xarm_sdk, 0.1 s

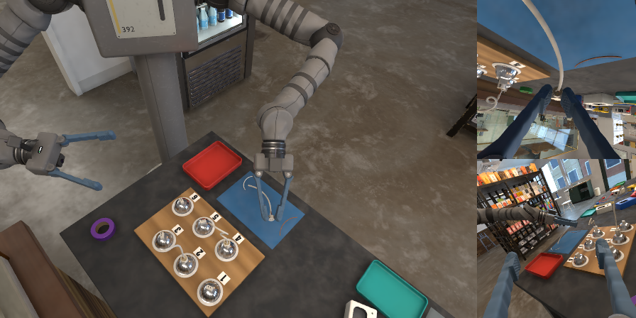R 497 -132 180, 24 97 -7, 94 -25 -25, 124. L 673 268 73, 78 -17 -61, 21 98 0, 16. Camera 1002 81 756, -61 16 -78, 21 98 4
right.set_servo_cartesian([497.1, -131.9, 179.5, -105.8, -75.2, 1.2])
right.set_gripper_position(850)
left.set_servo_cartesian([672.6, 267.5, 72.7, -180.0, 52.5, 167.7])
left.set_gripper_position(107)

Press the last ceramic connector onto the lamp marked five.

right.set_servo_cartesian([497.2, -132.0, 179.6, -105.8, -75.2, 1.2])
left.set_servo_cartesian([672.8, 267.6, 76.5, -180.0, 52.4, 167.7])
left.set_gripper_position(2)
